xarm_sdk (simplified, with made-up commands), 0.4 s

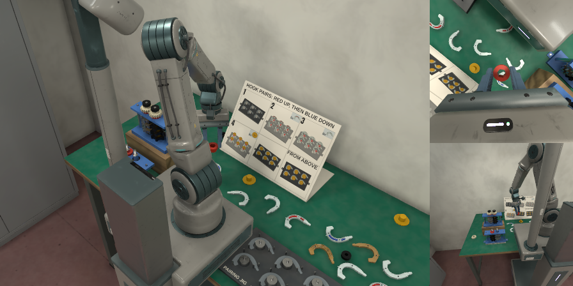R 287 151 1028, -17 -19 -97, -73 68 0, 36. Base. Camera -493 -590 1971, 55 52 -66, 68 -74 -1
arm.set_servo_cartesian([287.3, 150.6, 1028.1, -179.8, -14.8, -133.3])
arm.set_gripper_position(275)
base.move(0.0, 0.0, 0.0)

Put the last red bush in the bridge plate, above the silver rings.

arm.set_servo_cartesian([210.5, 249.8, 1027.9, -180.2, -14.5, -133.7])
arm.set_gripper_position(198)
base.move(-0.1, 0.1, 0.0)
